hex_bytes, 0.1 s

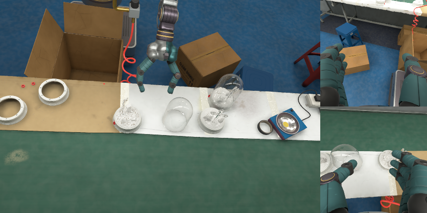R 162 1103 752, -5 75 -66, -100 -7 -1, 120, tips 0 -75 232, 37 74 235, 0 74 235, -37 74 235. L 369 1197 1888, 25 52 -82, -95 -4 -32, 202, tips 0 120 232, 37 -117 234, 0 -117 234, -37 -117 234. Camera 2091, 14 86 50, 99 -16 0

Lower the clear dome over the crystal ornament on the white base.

8586FD84A8A98267713CC8007BE801800848801800848801800849801800800801800800800000800800800800800800800800800800800800
